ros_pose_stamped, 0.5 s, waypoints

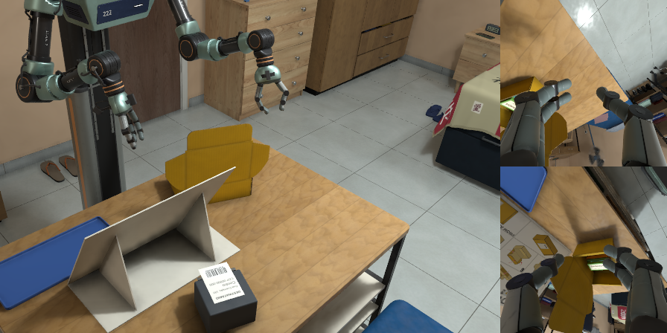R 459 -282 197, 41 3 -91, -60 76 -25, 58, tips 0 -38 146, 12 37 147, -12 37 147. L 645 187 198, 40 -11 -91, 73 64 24, 37, tips 0 28 146, 12 -26 146, -12 -26 147. Base. Camera 1429 -1110 955, -46 69 -56, 80 59 7
right_pose: {position: {x: 0.4591, y: -0.2821, z: 0.1974}, orientation: {x: -0.342, y: 0.915, z: -0.057, w: 0.204}}
right_gripper: {position: 0.0581}
right_thumb: {thumb_x: 0.0000, thumb_y: -0.0380, thumb_z: 0.1457}
right_index: {index_x: 0.0115, index_y: 0.0373, index_z: 0.1465}
right_middle: {middle_x: -0.0115, middle_y: 0.0371, middle_z: 0.1468}
left_pose: {position: {x: 0.6453, y: 0.1866, z: 0.1982}, orientation: {x: 0.424, y: 0.881, z: 0.038, w: 0.206}}
left_gripper: {position: 0.0365}
left_thumb: {thumb_x: 0.0000, thumb_y: 0.0278, thumb_z: 0.1459}
left_index: {index_x: 0.0115, index_y: -0.0257, index_z: 0.1464}
left_middle: {middle_x: -0.0115, middle_y: -0.0260, middle_z: 0.1467}
base: {forward: 0.0000, left: 0.0000, turn_left: 0.000}

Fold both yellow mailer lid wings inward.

right_pose: {position: {x: 0.4593, y: -0.2801, z: 0.1978}, orientation: {x: -0.342, y: 0.915, z: -0.058, w: 0.204}}
right_gripper: {position: 0.0590}
right_thumb: {thumb_x: 0.0000, thumb_y: -0.0391, thumb_z: 0.1456}
right_index: {index_x: 0.0115, index_y: 0.0376, index_z: 0.1465}
right_middle: {middle_x: -0.0115, middle_y: 0.0369, middle_z: 0.1469}
left_pose: {position: {x: 0.6452, y: 0.1889, z: 0.1980}, orientation: {x: 0.424, y: 0.880, z: 0.041, w: 0.209}}
left_gripper: {position: 0.0364}
left_thumb: {thumb_x: 0.0000, thumb_y: 0.0275, thumb_z: 0.1458}
left_index: {index_x: 0.0115, index_y: -0.0258, index_z: 0.1463}
left_middle: {middle_x: -0.0115, middle_y: -0.0265, middle_z: 0.1466}
base: {forward: 0.0291, left: 0.1049, turn_left: -0.282}
